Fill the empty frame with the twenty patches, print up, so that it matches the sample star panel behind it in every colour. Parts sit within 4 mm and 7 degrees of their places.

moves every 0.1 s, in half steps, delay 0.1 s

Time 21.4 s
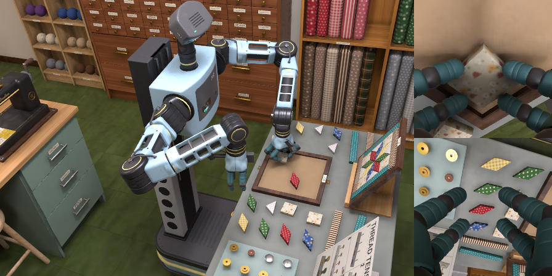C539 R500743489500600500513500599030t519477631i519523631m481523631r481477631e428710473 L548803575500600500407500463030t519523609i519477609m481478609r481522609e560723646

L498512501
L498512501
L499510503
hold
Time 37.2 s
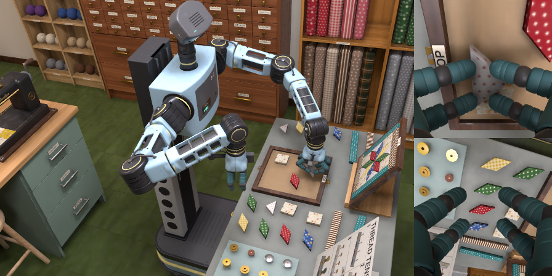C539 R500743489500600500513500599030t519477631i519523631m481523631r481477631e428710473 L574799548500600500408500540010t519513609i519487609m481487609r481513609e553724620

hold
hold
L499500503
L499504503
L499508503
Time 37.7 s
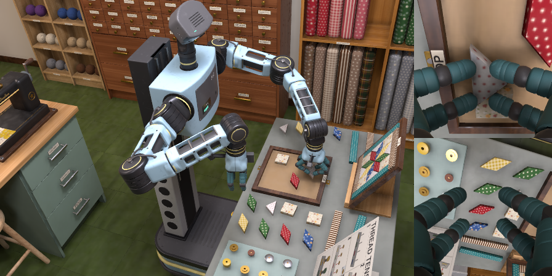C539 R500743489500600500513500599030t519477631i519523631m481523631r481477631e428710473 L574800548500600500408500540010t519513609i519487609m481487609r481513609e553725619

L499512503
L499512503
L499512503500502500500
L499512503
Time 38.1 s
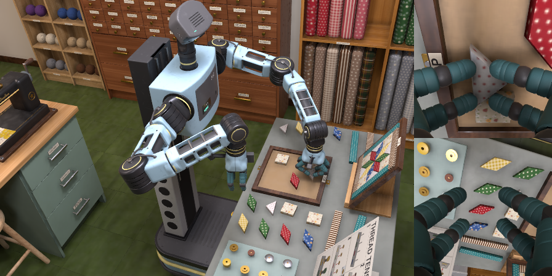C539 R500743489500600500513500599030t519477631i519523631m481523631r481477631e428710473 L574802548500600500408500540010t519513609i519487609m481487609r481513609e552726619

L498512504
L498510504
L498510504
L499510503
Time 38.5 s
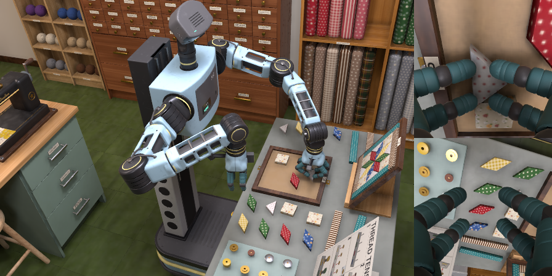C539 R500743489500600500513500599030t519477631i519523631m481523631r481477631e428710473 L574804548500600500409500541010t519513609i519487609m481487609r481513609e552727619

L499510503
L499510503
hold
hold
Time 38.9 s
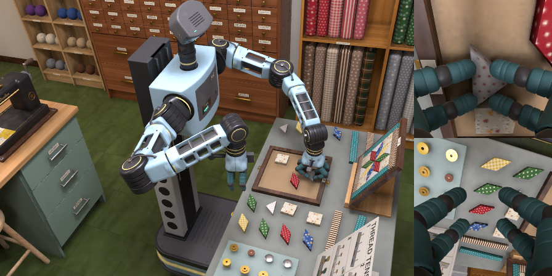C539 R500743489500600500513500599030t519477631i519523631m481523631r481477631e428710473 L574806548500600500409500541010t519513609i519487609m481487609r481513609e552728618

hold
Lt500497498i500504497m500504497
Lt500499499i500502499m500502499r500498499
Lt500501500i500499500m500499500r500501500
Lt500503500i500497500m500497500r500503500
Lt500505500i500495500m500495500r500505500
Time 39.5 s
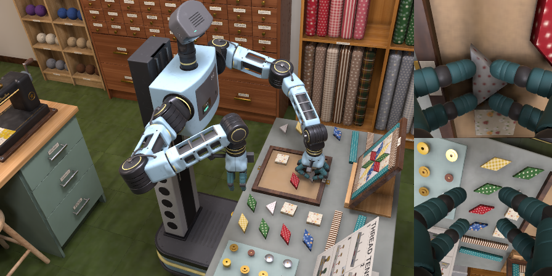C539 R500743489500600500513500599030t519477631i519523631m481523631r481477631e428710473 L574806548500600500409500541011t519513609i519486609m481487609r481513609e552728618

Lt500509500i500491500m500491500r500509500
Li500493500
hold
hold
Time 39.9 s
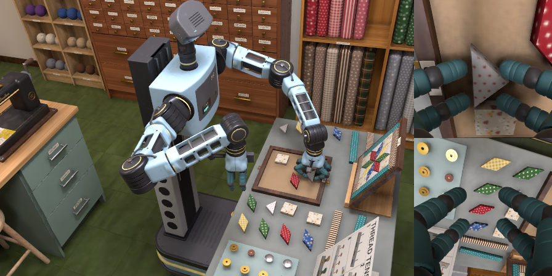C539 R500743489500600500513500599030t519477631i519523631m481523631r481477631e428710473 L574806548500600500409500541027t519522609i519479609m481479609r481521609e552728618

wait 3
L498496501
L498484501
L499470503
L499458517500498500500
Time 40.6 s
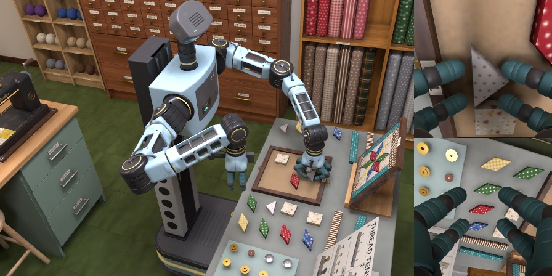C539 R500743489500600500513500599030t519477631i519523631m481523631r481477631e428710473 L574805548500600500409500541029t519523609i519478609m481478609r481523609e552728618

L498452536500494500500
L499456568500488500500
L502466599500484500500
L502480623500480500500
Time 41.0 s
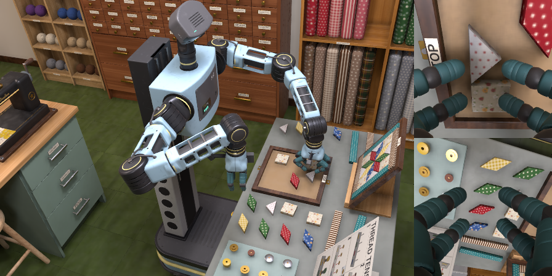C539 R500743489500600500513500599030t519477631i519523631m481523631r481477631e428710473 L574798553500600500408500538029t519523609i519478609m481478609r481523609e555723625

L501490637501480502500
L500496643501478502500
L499500645502478503500
L501500644501478502500
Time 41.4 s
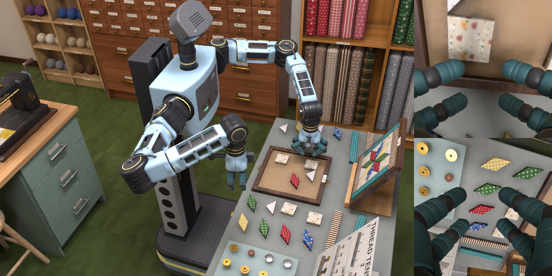C539 R500743490500600500513500599030t519477631i519523631m481523631r481477631e428710473 L575796573501600499404501528029t519523609i519478609m481478609r481523609e560719646

L501500644501478502500e478486626
L501500644501478502500e468486622
L498502644502478503500
L499502641502478503500
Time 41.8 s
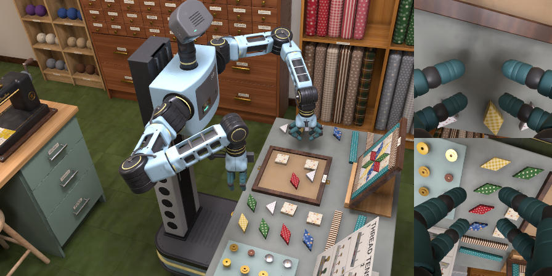C539 R500743490500600500513500599030t519477631i519523631m481523631r481477631e428710473 L575796597501600499401501516029t519523609i519478609m481478609r481523609e557717668

L500504635501478502500
L499510615503482501500
L499514587503486501500
L499514552
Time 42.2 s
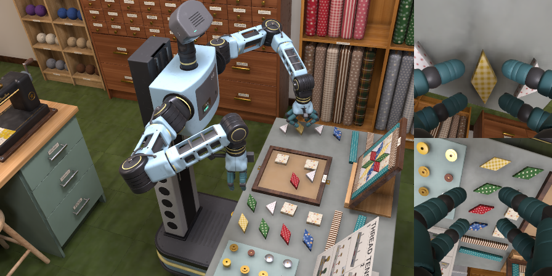C539 R500743490500600500513500599030t519477631i519523631m481523631r481477631e428710473 L576796619501600499400501503029t519523609i519478609m481478609r481523609e548717687

L499508526
hold
L498500504500498500500
hold
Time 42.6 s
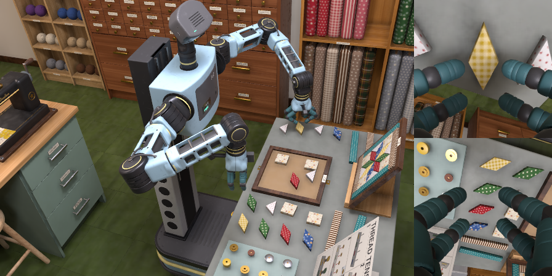C539 R500743490500600500513500599030t519477631i519523631m481523631r481477631e428710473 L576798625500600500400500500029t519523609i519478609m481478609r481523609e545717691

hold
L498512501
L500526500
L500540500
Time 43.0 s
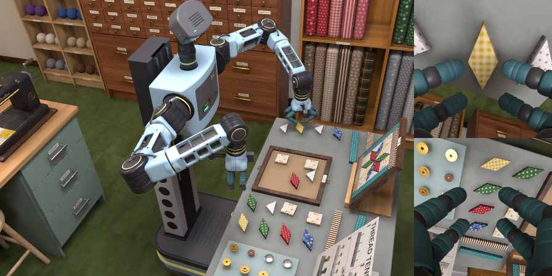C539 R500743490500600500513500599030t519477631i519523631m481523631r481477631e428710473 L576799626500600500400500499029t519523609i519478609m481478609r481523609e545717691

L498546501
L498542501
L498532501
L498520501
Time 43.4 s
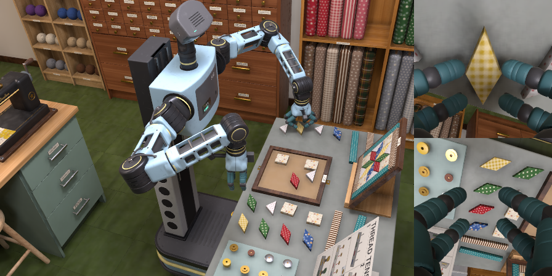C539 R500743490500600500513500599030t519477631i519523631m481523631r481477631e428710473 L576806626500600500400500499029t519523609i519478609m481478609r481523609e547720689

hold
L498502501
hold
hold
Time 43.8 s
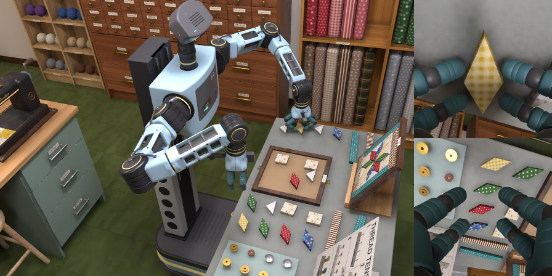C539 R500743490500600500513500599030t519477631i519523631m481523631r481477631e428710473 L576808625500600500400500499029t519523609i519478609m481478609r481523609e547721689

Lt500495500i500505500m500505500r500495500
hold
Lt500495500i500505500m500505500r500495500
Lt500495500i500505500m500505500r500495500
Lt500495500i500505500m500505500r500495500
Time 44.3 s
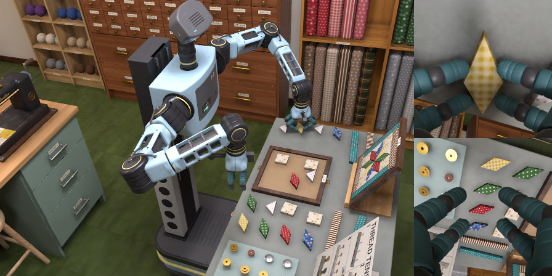C539 R500743490500600500513500599030t519477631i519523631m481523631r481477631e428710473 L576808625500600500400500499020t519518609i519482609m481482609r481519609e547721689

Lt500495500i500505500m500505500r500495500
Lt500499500i500501500m500505500r500495500
Lt500498499i500502499m500502499r500499499
Lt500497497i500505497m500504497r500496497
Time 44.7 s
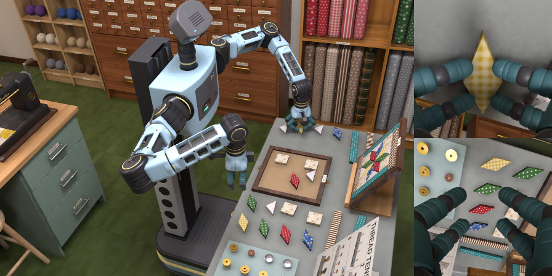C539 R500743490500600500513500599030t519477631i519523631m481523631r481477631e428710473 L576808625500600500400500499015t519515610i519484610m481485610r481515610e547721689

Lt500495496i500507495m500507495r500494495
L498492501
L498476501
L495458491500494500500
L488442477500484500500e506478494
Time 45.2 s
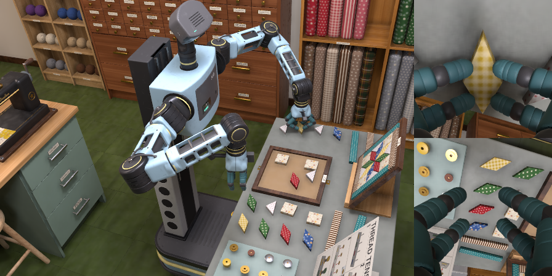C539 R500743490500600500513500599030t519477631i519523631m481523631r481477631e428710473 L576806625500600500400500499015t519515610i519484610m481485610r481515610e547720689

L477442451500468500500
L464450421500450500500
L455468399501434502500i500508495m500508495r500493496
L448482382501426502500m500508494r500493495
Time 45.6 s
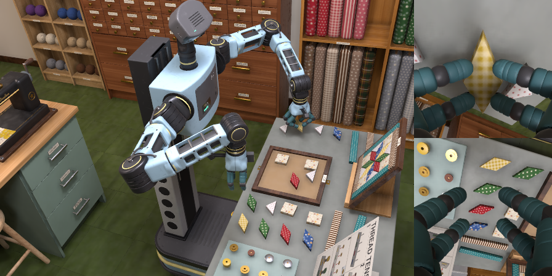C539 R500743490500600500513500599030t519477631i519523631m481523631r481477631e428710473 L572797616501600500402500479015t519515610i519484610m481485610r481515609e548717687

L443494375500420500500
L443498371499418498500e544510387
L441498372499418498500e536510382
L441498372498418501500e528512376
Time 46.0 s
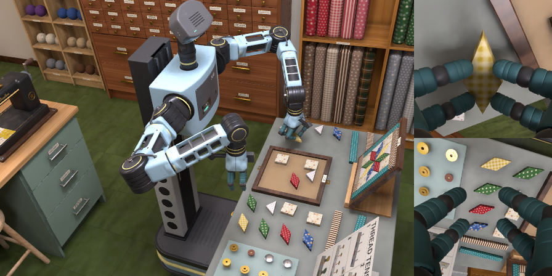C539 R500743490500600500513500599030t519477631i519523631m481523631r481477631e428710473 L563796596500600501421501438015t519515610i519484610m481485610r481515609e556718671

L441498372497418499500
L443500371497416499500
L445502374497418499500
L444506377497420499500
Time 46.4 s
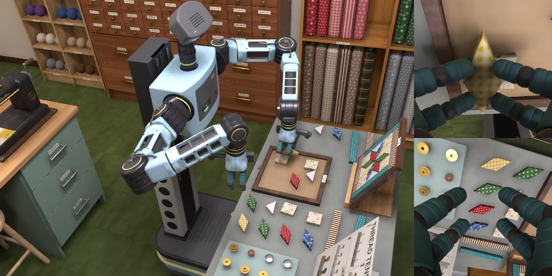C539 R500743489500600500513500599030t519477631i519523631m481523631r481477631e428710473 L553796574500600501459501409015t519515610i519484610m481485610r481515609e560720650

L451512396497432499500
L463520424499448498500
L478520455499468498500
L490514480
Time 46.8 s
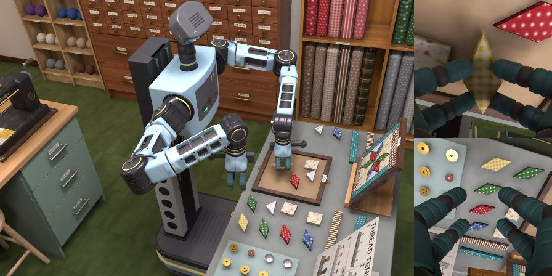C539 R500743489500600500513500599030t519477631i519523631m481523631r481477631e428710473 L545798557500600501495501400015t519515610i519484610m481485610r481515609e557724632

L496506493497494499500t500496497i500507495m500507495r500494496
Lt500496498i500506496m500506496r500495497
hold
hold
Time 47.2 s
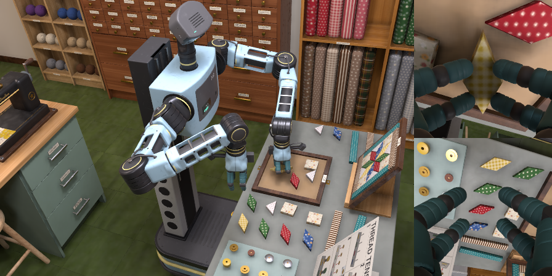C539 R500743490500600500513500599030t519477631i519523631m481523631r481477631e428710473 L545800555500600500499500400015t519515610i519484610m481485610r481515609e556726629

hold
L502504503
L502508503500502500500
L502512503
L499514503500502500500
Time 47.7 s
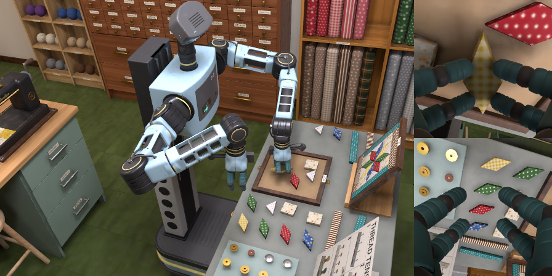C539 R500743489500600500513500599030t519477631i519523631m481523631r481477631e428710473 L545801556500600500499500400015t519515610i519484610m481485610r481515609e556726629

L499512503
L499512503
L499510503
L498512501
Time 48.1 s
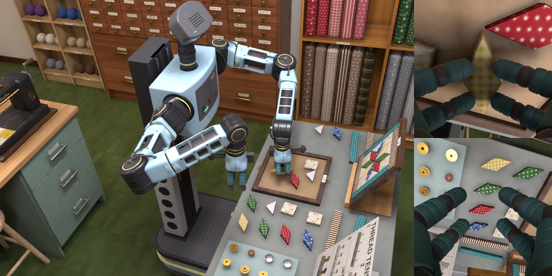C539 R500743489500600500513500599030t519477631i519523631m481523631r481477631e428710473 L545803556500600500498500400015t519515610i519484610m481485610r481515609e556727628

L498512501
L498514501
L499510503
L499506503
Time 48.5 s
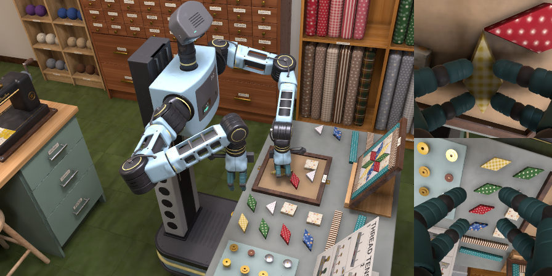C539 R500743489500600500513500599030t519477631i519523631m481523631r481477631e428710473 L545805555500600501498501400015t519515610i519484610m481485610r481515609e556728628

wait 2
Lt500497498
Lt500498499i500503498m500503498r500497498
Lt500501500i500499500m500499500r500501500
L499496503t500503500i500497500m500497500r500503500
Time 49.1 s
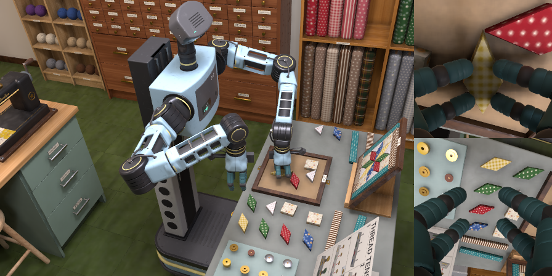C539 R500743489500600500513500599030t519477631i519523631m481523631r481477631e428710473 L545806556500600500498500400015t519515610i519484610m481485610r481515609e556729628

L499492503t500505500i500495500m500495500r500505500
L499480503t500505500i500495500m500494500r500506500
L499468505500504500500r500504500
L502458520500516500500m500498499
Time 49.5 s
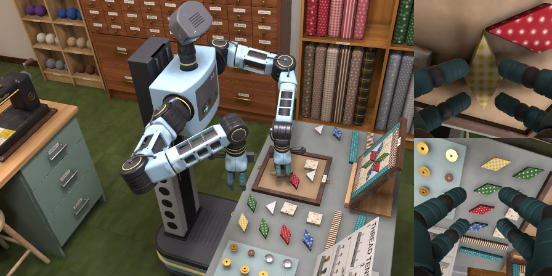C539 R500743489500600500513500599030t519477631i519523631m481523631r481477631e428710473 L545804556500600500498500400024t519520610i519480610m481480610r481520610e556728628

L507454543500530500500i500499499
L512460574500554500500t500500499
L517472602500574500500
L521484620501588502500
